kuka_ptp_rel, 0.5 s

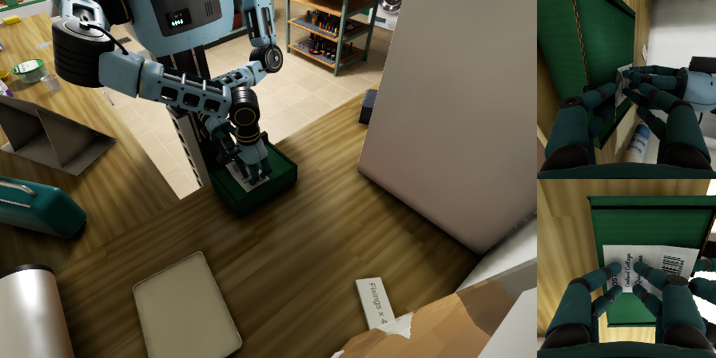R joints 92 21 -119 83 -84 63 60, 499 -93 89, 0 0 -100, -100 1 0, 14, tips 19 -14 131, 19 17 132, -19 16 132, -19 -14 131. L joints 21 0 -82 93 -44 -85 -98, 422 -95 109, 91 -1 -42, 42 0 91, 28, tips 19 23 131, 19 -21 131, -19 -24 133, -19 23 131. Torso joints 884. Base. Camera 942 -342 656, -54 36 -76, 61 79 -6

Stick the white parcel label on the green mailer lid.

R: PTP_REL {A1 -0.21, A2 -0.18, A3 0.09, A4 -0.58, A5 0.17, A6 0.07, A7 -0.41}
R: GRIP(20.3)
R: SET_thumb({thumb_x 0.0, thumb_y -1.1, thumb_z -0.1})
R: SET_index({index_x 0.0, index_y -1.2, index_z -1.3})
L: PTP_REL {A1 -2.41, A2 0.53, A3 -2.65, A4 2.40, A5 -2.52, A6 -2.87, A7 0.59}
L: GRIP(25.4)
L: SET_thumb({thumb_x -0.4, thumb_y -2.6, thumb_z -0.4})
L: SET_middle({middle_x 0.0, middle_y -0.5, middle_z -0.2})
L: SET_ring({ring_x 0.0, ring_y -3.0, ring_z -0.1})
